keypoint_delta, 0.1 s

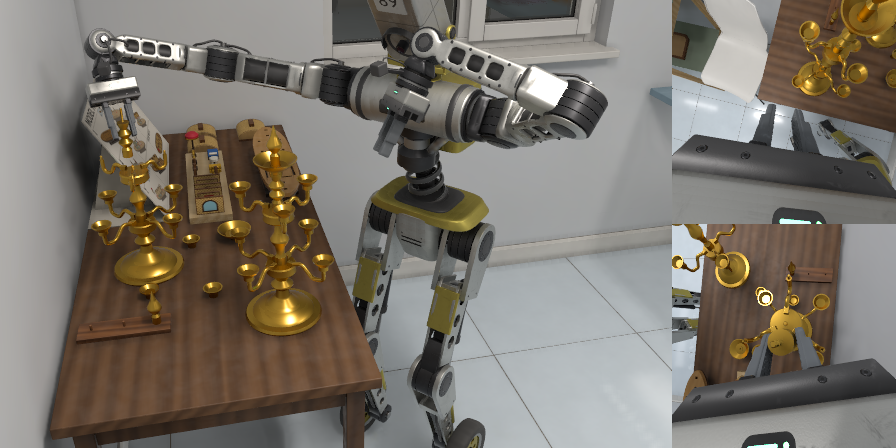R -496 608 1502, 25 86 -44, -88 1 -48, 32. L 86 536 1234, -42 88 -24, -25 15 96, 24. Base. Camera 1743, 0 50 87, 100 1 0

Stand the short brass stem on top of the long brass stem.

R503500496491499495509499504 L500500500 B500500500
